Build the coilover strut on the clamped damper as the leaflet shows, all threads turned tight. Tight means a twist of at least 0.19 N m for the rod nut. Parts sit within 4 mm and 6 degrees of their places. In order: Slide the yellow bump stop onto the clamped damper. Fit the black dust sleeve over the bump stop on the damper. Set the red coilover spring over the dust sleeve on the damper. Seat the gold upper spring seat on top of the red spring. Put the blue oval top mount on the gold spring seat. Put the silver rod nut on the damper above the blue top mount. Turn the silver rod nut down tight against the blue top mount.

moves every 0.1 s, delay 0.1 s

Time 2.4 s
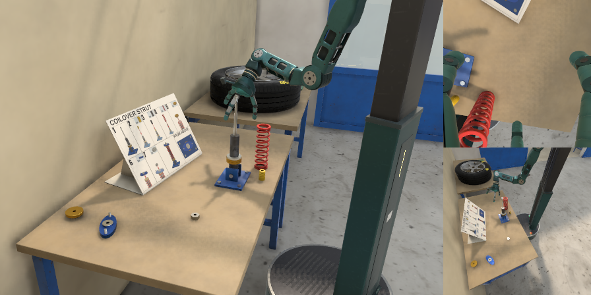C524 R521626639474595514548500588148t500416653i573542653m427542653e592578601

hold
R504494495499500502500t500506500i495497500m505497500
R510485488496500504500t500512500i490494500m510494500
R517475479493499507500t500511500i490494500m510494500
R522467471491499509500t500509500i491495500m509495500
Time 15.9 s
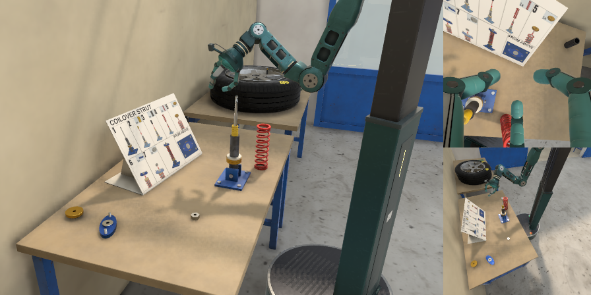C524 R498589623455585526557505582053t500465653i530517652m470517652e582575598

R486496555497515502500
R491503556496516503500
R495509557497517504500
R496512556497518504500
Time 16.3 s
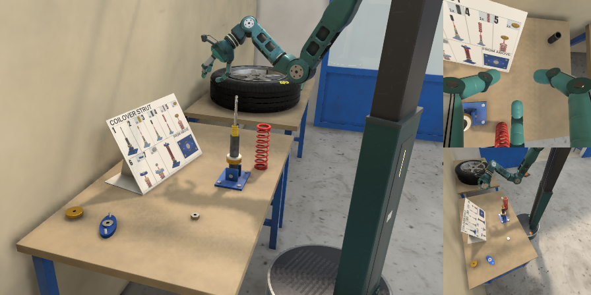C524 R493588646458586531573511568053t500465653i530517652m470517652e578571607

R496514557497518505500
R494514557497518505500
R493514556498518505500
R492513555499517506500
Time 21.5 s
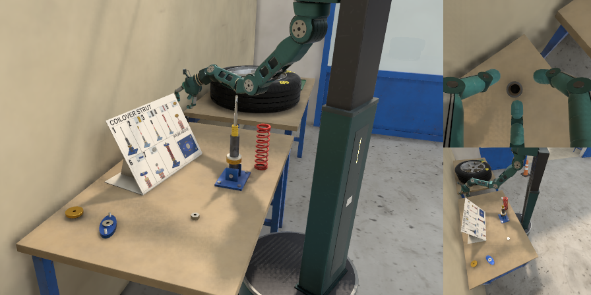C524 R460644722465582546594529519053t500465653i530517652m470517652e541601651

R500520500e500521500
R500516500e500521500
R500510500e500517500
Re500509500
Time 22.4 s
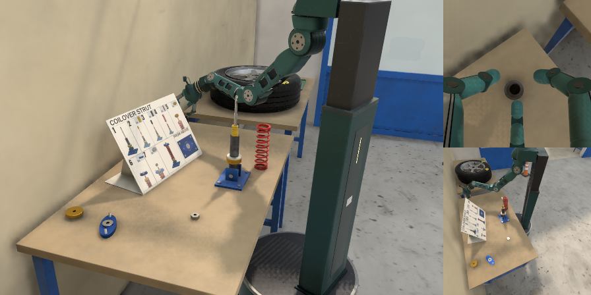C524 R460651722465582546594529519053t500465653i530517652m470517652e541610651

R500517493
R500527493
R500531497t500503500i498499500m502499500
R500529499t500504499i497498499m503498499
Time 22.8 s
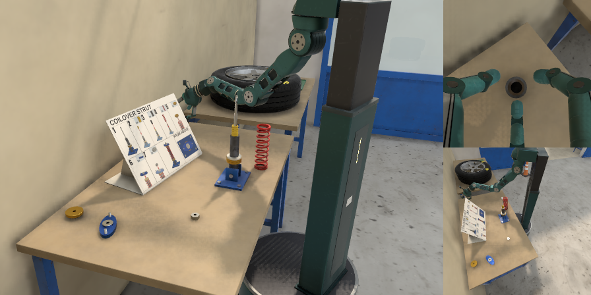C524 R460658720465582546594529519053t500465653i530517652m470517652e542611649

R500521500t500502500i499499500m501499500
R500511500t500503499i497498499m503498499
R500504500t500503499i497498499m503498499
Rt500500501i500500501m500500501
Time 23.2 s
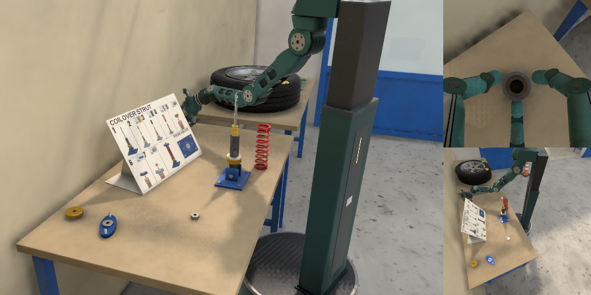C524 R460666720465582546594529519046t500469652i527516652m473516652e541610650

Rt500501501i500500501m500500501
Rt500503501i498499501m502499501
Rt500505500i496498500m504498500
Rt500506500i496498500m504498500
Rt500506500i496498500m504498500
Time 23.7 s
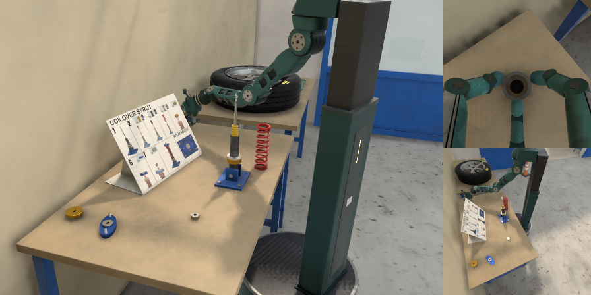C524 R460666720465582546594529519040t500473653i524514652m475514652e541610650

Rt500502499i499499499m502499499
Rt500503498i496497498m504498498
Rm504498498
hold
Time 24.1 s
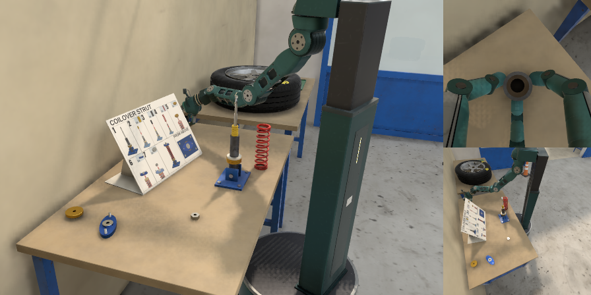C524 R460666720465582546594529519037t500474652i524514652m477513652e541610650

hold
R500487500
R500474500
R502459500
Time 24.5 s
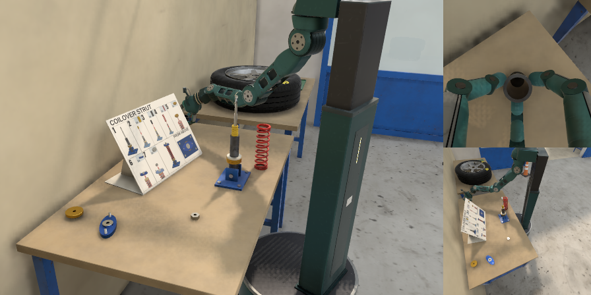C524 R460661720465582546594529519035t500474652i523513652m478512651e542611649

R505452500499500500500
R507446500499500501500
R508446500
R509446500499500501500
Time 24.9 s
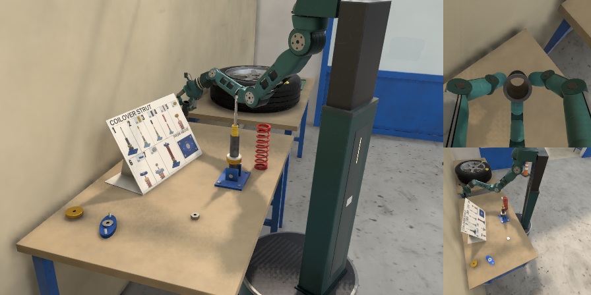C524 R463637720464582545593530519035t500474652i523513652m479512651e543612649

R509446500499499501500
R510446500499499501500
R511446500499500501500
R511446500499500501500
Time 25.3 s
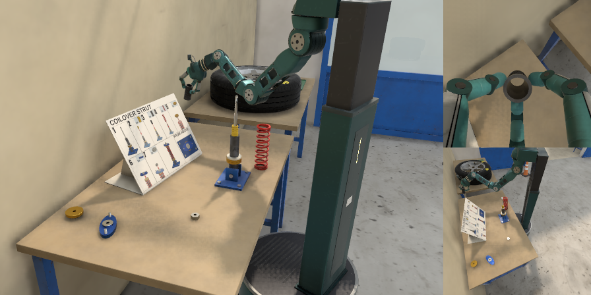C524 R466618719463581544593532520035t500474652i523513652m479512651e542608653

R511446499499500501500
R511446499498500501500
R511447499498500501500
R511448499499500501500
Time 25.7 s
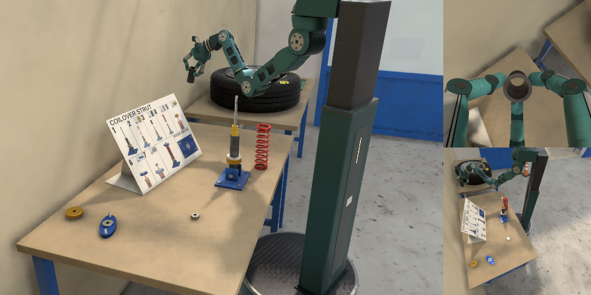C524 R471596719461582543592534519035t500474652i523513652m479512651e539600660

R511451499499500501500
R509461499
R506473500
R502486500
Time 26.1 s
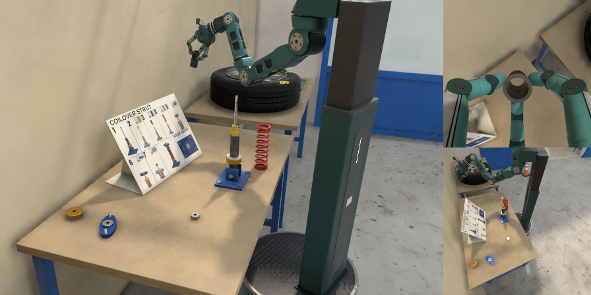C524 R475579718460582542592535519035t500474652i523513652m479512651e537592666

hold
hold
R500500499
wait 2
B495500506
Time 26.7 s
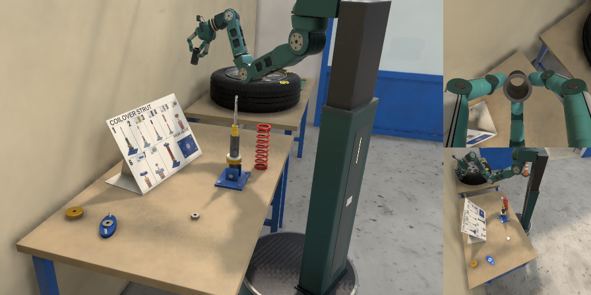C524 R475578718460582542592535519035t500474652i523513652m479512651e537591667

B486500515
B475499528
R502497497500500501500 B465499539
R502496496 B456498548
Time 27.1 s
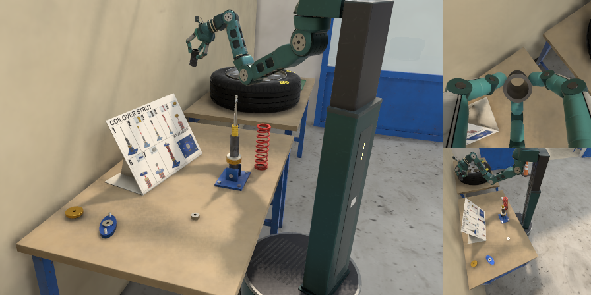C524 R473579707458582539591535524035t500474652i523513652m479512651e539591657

B448497556
R501499499 B441497565
B435496570
R501499499 B431495576
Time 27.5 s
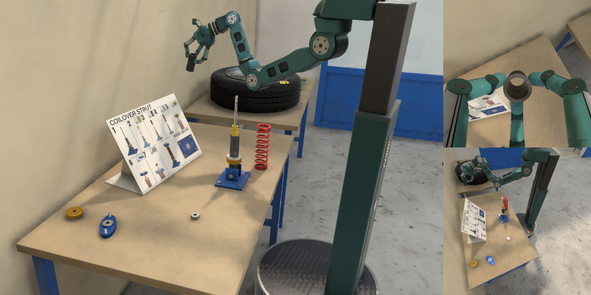C524 R474578672452582532585535538035t500474652i523513652m479512651e548591632

B428495579
B428495577
R501500501 B429495577
R500500501500499500500 B431495576
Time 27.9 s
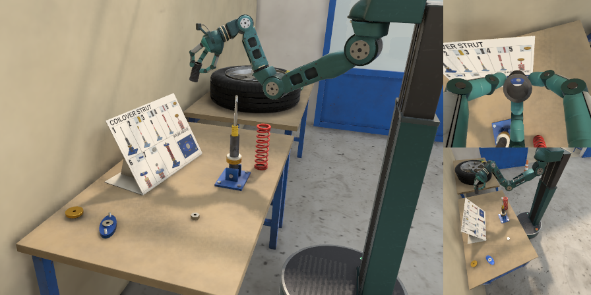C524 R485578625446582520575535556035t500474652i523513652m479512651e566591603

R500500501 B435495570
B440496565
B447497557
R499501502 B455497548
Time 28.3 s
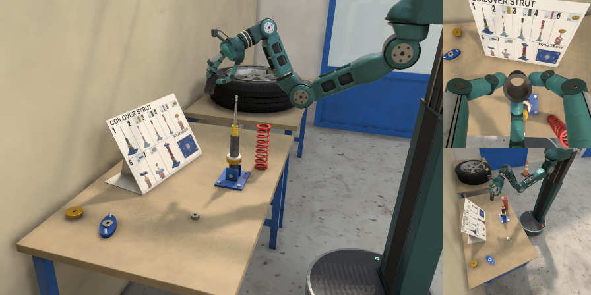C524 R503577587443581509561535571035t500474652i523513652m479512651e585591583

B463498539
R498502502 B473499528
B484499515
R498501502
